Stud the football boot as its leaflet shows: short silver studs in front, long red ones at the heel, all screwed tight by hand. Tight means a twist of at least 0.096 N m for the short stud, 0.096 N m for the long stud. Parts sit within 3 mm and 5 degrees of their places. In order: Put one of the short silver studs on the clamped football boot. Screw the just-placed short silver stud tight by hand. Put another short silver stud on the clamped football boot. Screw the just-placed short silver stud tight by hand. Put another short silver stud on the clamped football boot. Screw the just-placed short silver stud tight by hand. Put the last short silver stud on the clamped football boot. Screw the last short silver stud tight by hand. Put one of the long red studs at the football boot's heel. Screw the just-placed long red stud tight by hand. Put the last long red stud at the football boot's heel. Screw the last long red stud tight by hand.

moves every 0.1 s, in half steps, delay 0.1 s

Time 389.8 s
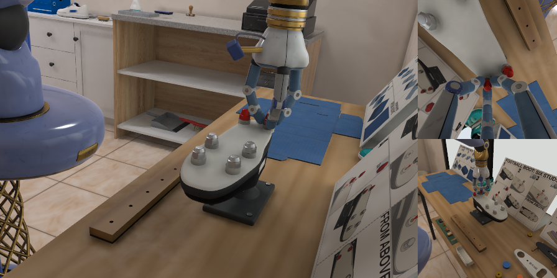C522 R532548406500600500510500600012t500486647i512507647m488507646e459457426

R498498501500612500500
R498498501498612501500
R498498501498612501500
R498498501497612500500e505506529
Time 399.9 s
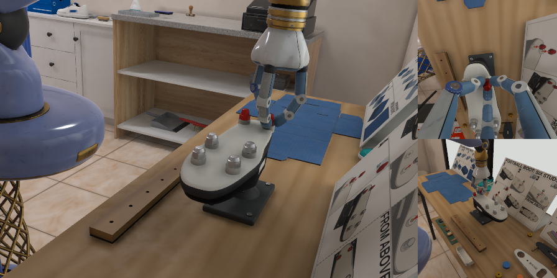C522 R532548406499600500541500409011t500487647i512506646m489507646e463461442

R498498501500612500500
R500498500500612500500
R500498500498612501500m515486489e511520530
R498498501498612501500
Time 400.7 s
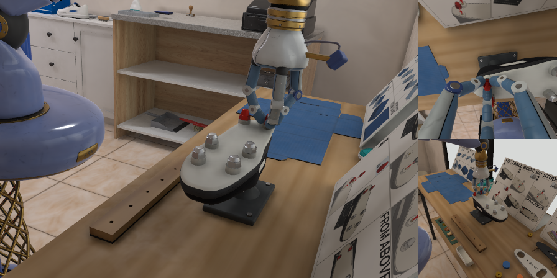C522 R532549406500600500409500459011t500487647i512506646m488507646e468468453

R500498500498550501500
R500498500500544500500
R500498500500538500500
R500498500500534500500e504510512
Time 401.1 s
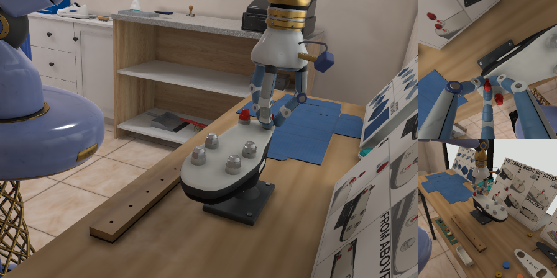C522 R532549407500600500400500497011t500487647i513505646m489508646e469470455

R500498500500532500500t500516491i481494489m513484489
R500498500500530500500
R499498498500528500500
R499498498500528500500i479495489m512483490
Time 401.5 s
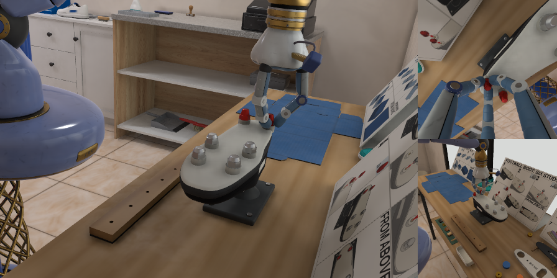C522 R532549407500600500402500521011t500487647i513504646m490508646e470472457

R499498498500528500500
R499498498500526500500
R499498498500522500500i479496489m511482490
R499498498498520501500
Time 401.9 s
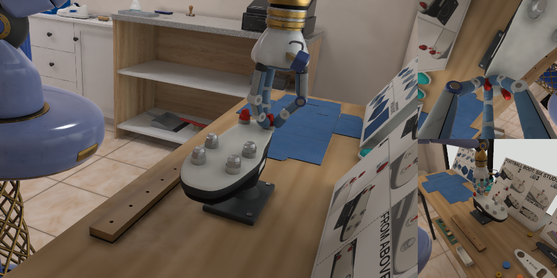C522 R532549407500600500408500540011t500487647i513504646m490508646e470473458

R499498498498514501500i478497489m510480490
R499498498500506500500
hold
Ri477498488m510479489
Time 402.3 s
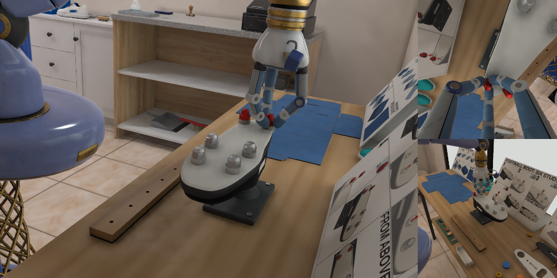C522 R532549407500600500412500548012t500486647i514504646m490509646e471473458

Rt501514492i480498490m509482491
Rt500506497i492499497m505494497
Rt500499500i501500500m499500500
Rt500499500i501501500m499500500
Rt500499500i501501500m498500500
Rt500499500i502502500m498500500
Rt500496500i504503500m496501500
Rt500490499i508507500m490503499
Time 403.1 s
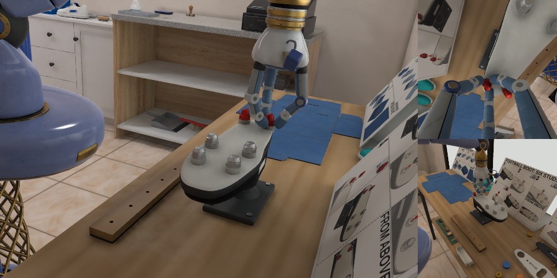C522 R532548406500600500412500548017t500483647i515505646m488511647e470473458

Rt500486499i511509500m486505499
Rt500484499i514511500m484507500
Rt500483500i515511500m484508500
Rm488506500
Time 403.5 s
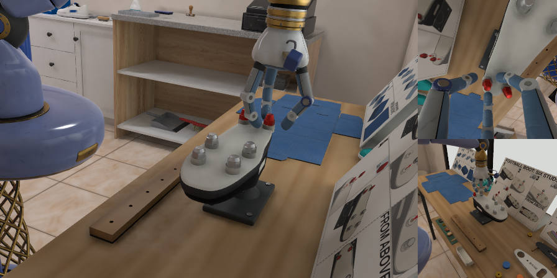C522 R532548406500600500412500548045t500469646i526514646m475516646e470473458

Rm493503500
hold
hold
hold
hold
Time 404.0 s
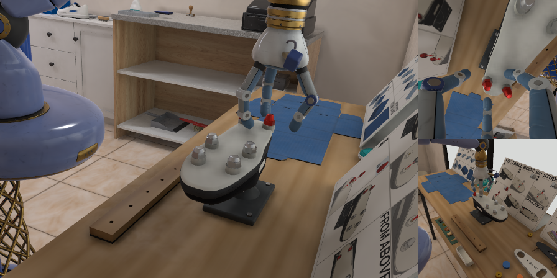C522 R532548406500600500412500548070t500457646i537521646m463521646e470473458

R498498501
R498496501
R500490500
R502480499
R500466500
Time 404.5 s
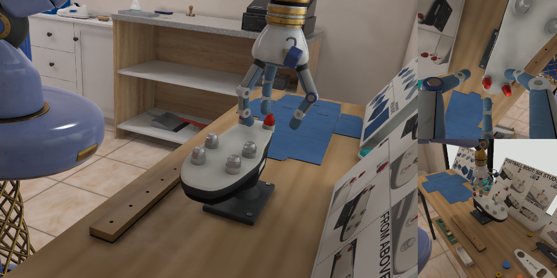C522 R532547407500600500412500548070t500457646i537521646m463521646e470473458

R499454498
R497448500500488500500
R496448501500472500500
R490450503500464500500e483480495
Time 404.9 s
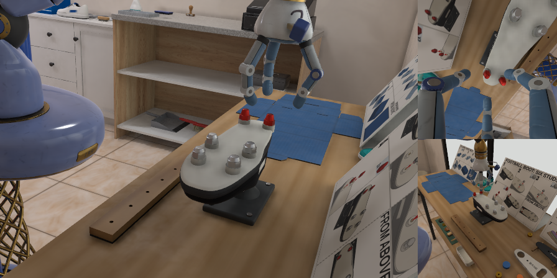C522 R532537406500600500409500542070t500457646i537522646m463521646e468470457

R485450504501464502500
R477454506501462502500
R471456505500462500500
R465460508500464500500
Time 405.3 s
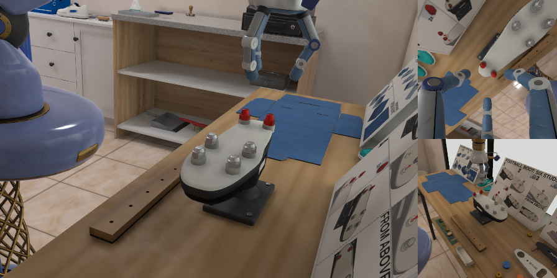C522 R528527408500600500401500516070t500457646i537522646m463521646e463464456

R461466508501464502500
R458468508501462502500
R459468510500462500500
R466474509500464500500
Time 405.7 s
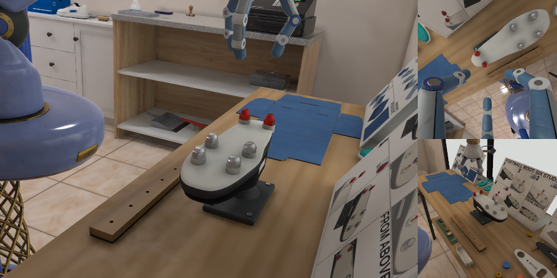C522 R519519409500600500401500488070t500457646i537522646m463521646e454456456

R477482506501464502500
R487490503501476502500
hold
hold
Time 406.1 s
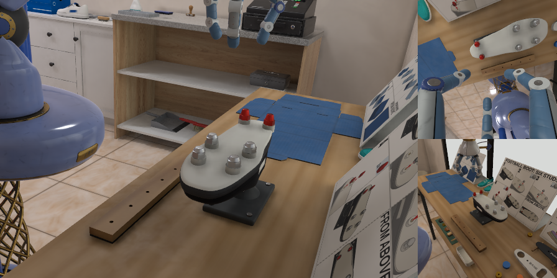C522 R515516410500600500405500467070t500457646i537522646m463521646e446451454

R502500499498500501500
hold
hold
R500500500
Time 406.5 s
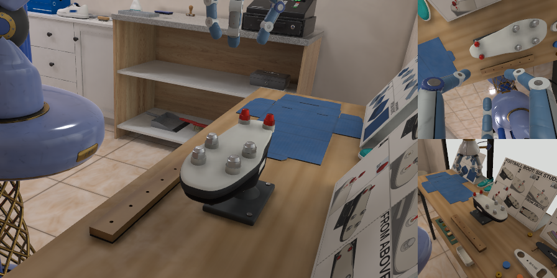C522 R515516410500600500406500467070t500457646i537522646m463521646e447451455

hold
hold
hold
hold
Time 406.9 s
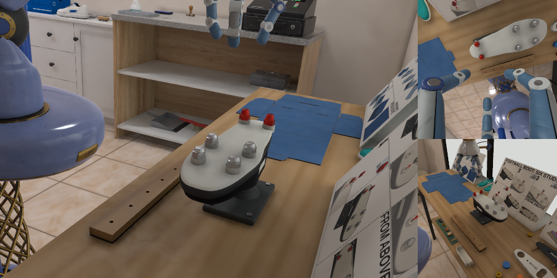C522 R515516410500600500406500467070t500457646i537522646m463521646e447451455

hold
hold
hold
hold
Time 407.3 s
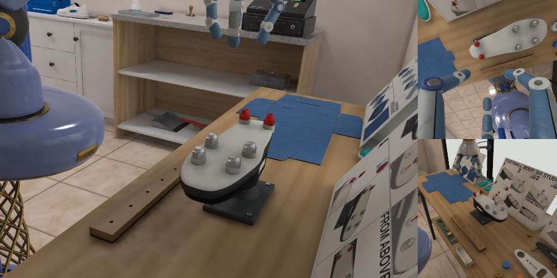C522 R515516410500600500406500467070t500457646i537522646m463521646e447451455

done
